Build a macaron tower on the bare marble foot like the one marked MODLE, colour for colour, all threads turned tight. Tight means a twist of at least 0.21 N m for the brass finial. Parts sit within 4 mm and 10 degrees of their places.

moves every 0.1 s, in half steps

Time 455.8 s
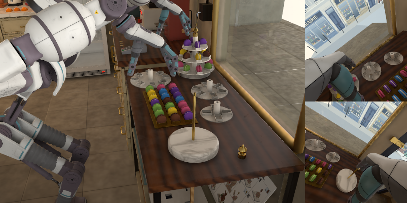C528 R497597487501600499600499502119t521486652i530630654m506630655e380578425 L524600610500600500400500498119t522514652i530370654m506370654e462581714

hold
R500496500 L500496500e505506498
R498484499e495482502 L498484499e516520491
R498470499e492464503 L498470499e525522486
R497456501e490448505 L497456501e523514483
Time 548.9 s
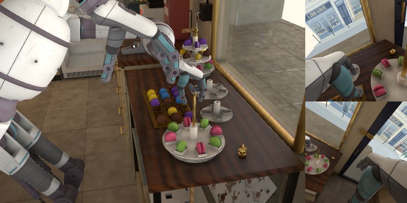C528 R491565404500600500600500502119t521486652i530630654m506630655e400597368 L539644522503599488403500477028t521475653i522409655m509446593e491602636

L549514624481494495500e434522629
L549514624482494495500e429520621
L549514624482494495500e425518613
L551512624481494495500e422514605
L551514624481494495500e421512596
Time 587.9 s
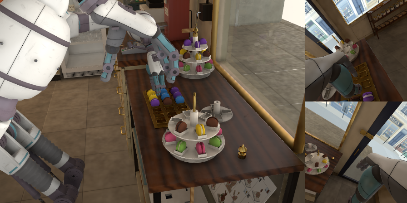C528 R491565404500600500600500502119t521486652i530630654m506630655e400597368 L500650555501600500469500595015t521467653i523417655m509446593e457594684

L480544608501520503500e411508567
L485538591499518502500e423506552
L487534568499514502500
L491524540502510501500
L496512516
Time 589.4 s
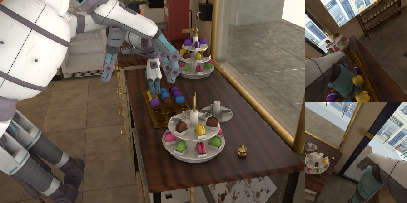C528 R491565404500600500600500502119t521486652i530630654m506630655e400597368 L497665573500600500482500598015t521467653i523417655m509446593e439599696

L500500500
hold
Lt500496500i501505500
Lt500494500i501507500
Li501507500
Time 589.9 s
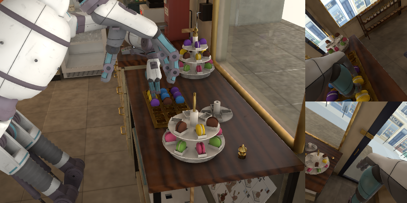C528 R491565404500600500600500502119t521486652i530630654m506630655e400597368 L497665573500600500482500598009t521463654i523421656m509446593e439599696

Lt500498500i500502500
Lt501497499i501506498m500500499
Lt501494498i501508497m500500496
hold
L500496500t500493498m500500496
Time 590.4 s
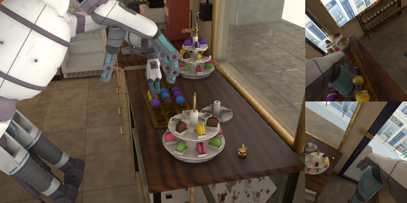C528 R491565403500600500600500502119t521486652i530630654m506630655e400597368 L497665573500600500482500598008t522463653i524423655m509446589e439599696

L500480500i501506499m500500496
L500454500t500494499m500500496e502478501
L507432488500496500500e512470496
L522420464500490500500m500500496e537470482
L541426432500484500500e569478458
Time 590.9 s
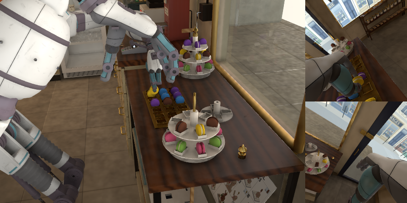C528 R490565404500600500600500502119t521486652i530630654m506630655e400597368 L500651569500600500478500598009t521463653i524423655m509445583e442594695

L558444404500480500500e595484436
L569460387500480500500e608488419
L570470383500480500500e608488408
L570470383500480500500e602488402
L570470383499480497500m500499499e595486397
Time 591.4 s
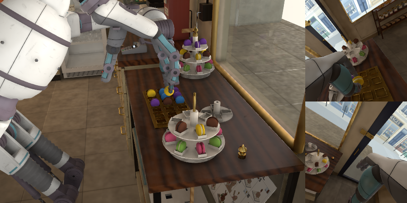C528 R491565403500600500600500502119t521486652i530630654m506630655e400596368 L517641541499600500461499592009t521463653i524423655m509445582e468591674

L570470383499480497500e587484394
L570474383499480497500e578484391
Re498500499 L571474381499480497500e571482386
L571480381499480497500e566482382
L567488384501478498500e558488381
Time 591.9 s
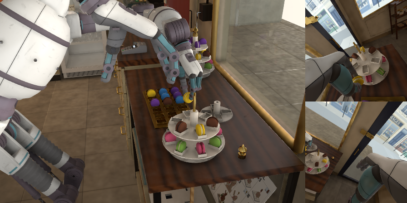C528 R491565404500600500600500502119t521486652i530630654m506630655e400596368 L535635511498600500446499584009t521463653i524423655m509444581e488586646

L568490389500476496500e548488384
L558500404499476497500e536492398
L544512429499480497500t502493498
L529510458499486497500
L513508483
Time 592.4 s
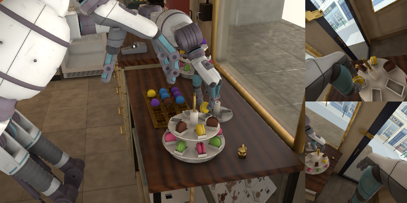C528 R491565403500600500600500502119t521486652i530630654m506630655e400596368 L547636492499600500433499574009t522463653i524423655m509444581e497585623

hold
hold
hold
L502514501501498498500
L503526499
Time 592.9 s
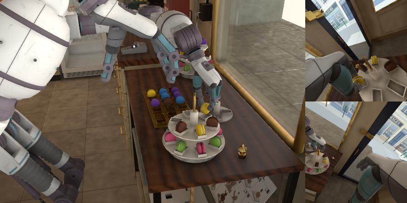C528 R491565403500600500600500502119t521486652i530630654m506630655e400596368 L547637493500600500432500573009t522463653i524423655m509444581e497585623

L500532500500498500500
L500526500
L500516500
hold
L500500500t501495499
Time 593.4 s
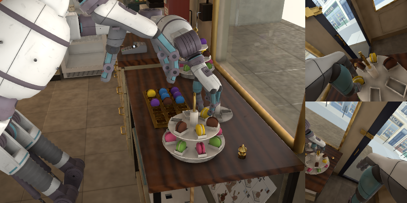C528 R491565404500600500600500502119t521486652i530630654m506630655e400596368 L547642493500600500432500573009t522463653i524423655m509444581e497588622

hold
hold
Lt500497499i500503499
Lt500499500i500499500
Lt500501500
hold
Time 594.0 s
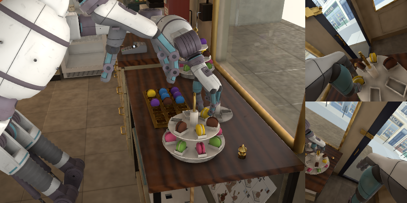C528 R491565404500600500600500502119t521486652i530630654m506630655e400596368 L547642493500600500432500573010t522464653i524421655m509444581e497588622

Lt500501500i500499500
Lt500501500
Lt500504500i499496500
hold
Lt500502500i499497500m500501503
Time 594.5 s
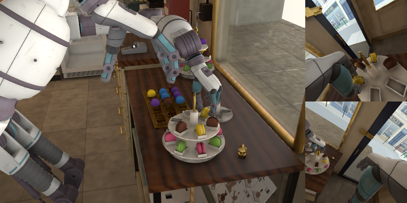C528 R491565404500600500600500502119t521486652i530630654m506630655e400596368 L547642493500600500432500573016t521467653i523418655m509444581e497588622

Lt500499500m500501506
L500486500i500500499m500499505
L500460500m500499505e500474500
L496432505m500499504e499458504
L490416515500504500500e496456516
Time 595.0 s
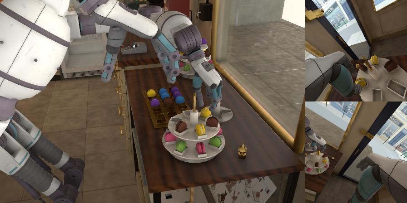C528 R491565403500600500600500502119t521486652i530630654m506630655e400596368 L547635493500600500432500573015t522467653i523417655m509445589e497584623

L475438542500510500500m500500502e487472544
L459482579500514500500m500500502e474498586
L448518604499516502500e461516609
L442538615501516503500m500501502e452528616
L440536612499516502500e446524614
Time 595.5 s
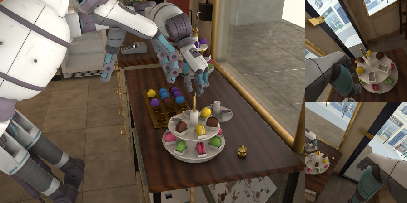C528 R491564404500600500600500502119t521486652i530630654m506630655e400597368 L536630512501600500440501580015t522466653i523417655m509445592e489583643

L439540610501516503500e441526610
L437540609501516503500e434526607
L442534608501516503500e425522606
L440540612501516503500e421522601
L441540610501516503500e416520597
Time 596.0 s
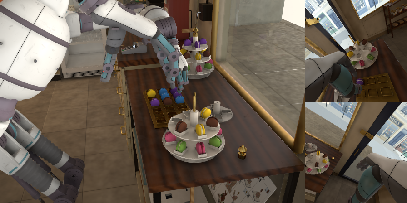C528 R491565403500600500600500502119t521486652i530630654m506630655e400597368 L521639539501600500452501588015t522466653i523417655m509445592e472589670

L439538610501516503500e409516594
L439536610499518502500e403510587
L439538610499518502500
L441540610501518503500
L442540607501520503500
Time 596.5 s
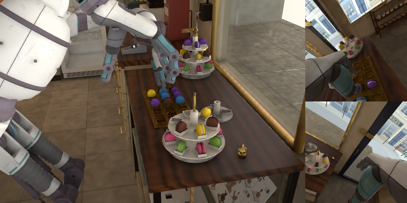C528 R491565403500600500600500502119t521486652i530630654m506630655e400597368 L505649566501600500466501594015t522466653i523417655m509445592e446593692

L447540600501522503500
L456538582501522503500
L468532561501518503500
L479522537501512503500e469496514
L492512516
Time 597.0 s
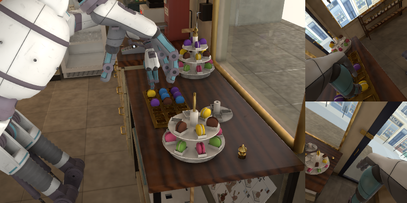C528 R490565404500600500600500502119t521486652i530630654m506630655e400597368 L495656584500600499481501598015t522466653i523417655m509446592e428594702

hold
hold
L500500500500500500500
L499504502
L499518502
